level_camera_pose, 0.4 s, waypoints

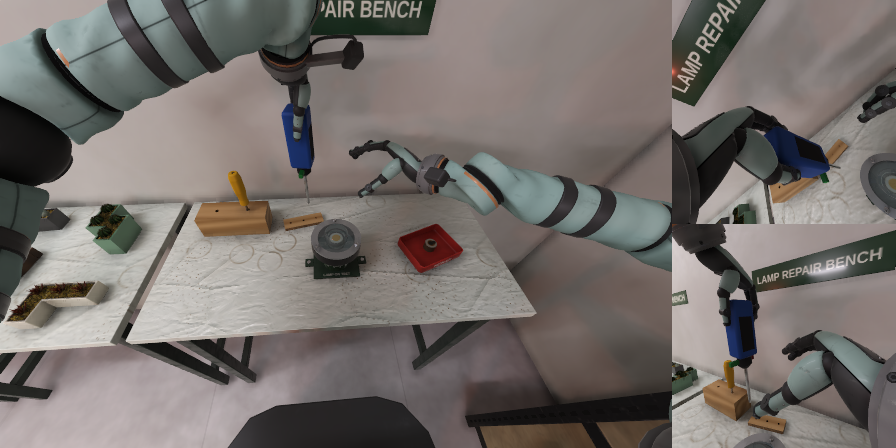R 47 261 367, -84 53 8, -14 -36 92, 75, tips 13 -5 105, 18 83 106, 4 83 105. L -61 192 403, -2 100 -3, 16 -2 -99, 36, tips 5 -13 104, 19 -59 105, 6 -63 105. Base. Head -4 40. Camera 536, 1 74 67, 100 -1 0
R512565342416553508486464592075t500500500i500500500m500500500 L485548351498600497516498401036t500500500i500500500m500500500 B500500500 E500500

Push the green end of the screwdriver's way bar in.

R513562343411544510493464593075 L498551344498600497534498406021t508467491i498521492m500512496 B500501500
